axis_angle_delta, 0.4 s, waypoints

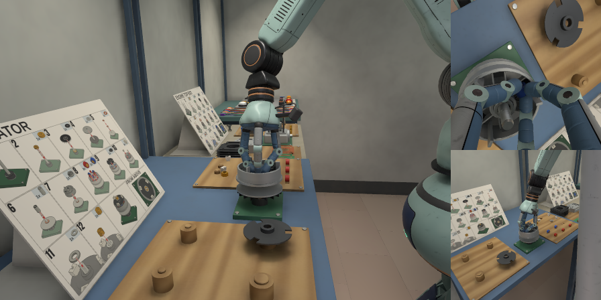R 375 168 104, -11 36 -93, 66 73 21, 7, tips 0 -14 147, 6 3 144, -11 7 147. Base. Camera 97 789 342, 48 -83 -27, -87 -49 -4

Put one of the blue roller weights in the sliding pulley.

position: 0.0 0.0 0.0; gripper: 1.5; thumb: 0.0 -0.4 0.0; index: 0.5 0.3 0.0; middle: -0.3 0.1 0.0
